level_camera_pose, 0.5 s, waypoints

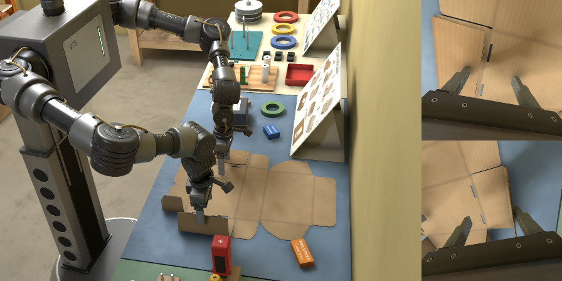R -73 1023 1007, 2 99 11, -22 11 -97, 85. L -12 1082 1279, -2 100 -7, -22 -7 -97, 85. Base. Camera 1103, -3 61 79, 100 6 0
R482756502502599511478511403085 L497770570498600493478493403085 B500500500

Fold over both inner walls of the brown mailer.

R485768517502600508478509403084 L497771570498600492478492403084
